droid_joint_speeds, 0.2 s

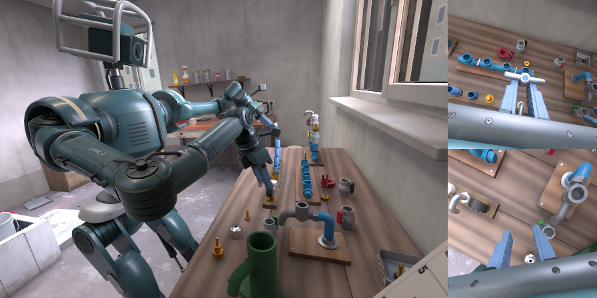R joints 75 16 -75 97 -115 87 37, 478 34 943, 26 21 -94, 65 -76 1, 34. L joints 77 68 -62 132 -124 85 62, 476 265 1063, 71 3 -71, 4 -100 0, 16. Torso joints 374. Base. Camera 579 -536 1222, -35 89 -28, 94 34 -9

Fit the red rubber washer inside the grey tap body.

[-0.20, -0.08, -0.21, 0.41, -0.26, -0.01, 0.43, 0.69, 0.00, 0.00, 0.00, 0.00, 0.00, 0.00, 0.00, 1.00, 0.000, 0.000, 0.000, 0.00]
